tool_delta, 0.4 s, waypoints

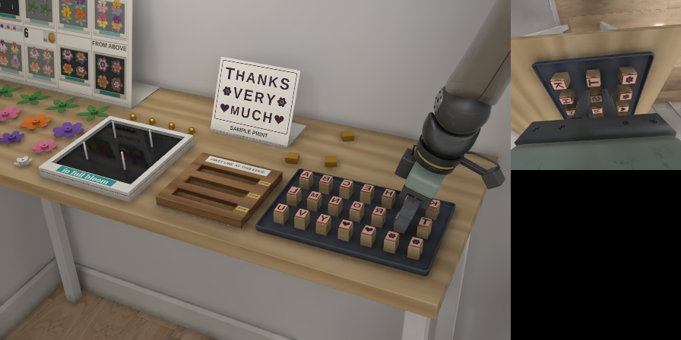R 215 674 881, -26 96 13, -44 0 -90, 21. Base. Camera 705, -2 55 84, 100 4 0

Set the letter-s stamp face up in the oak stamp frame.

R486499474500500500479 B500500500
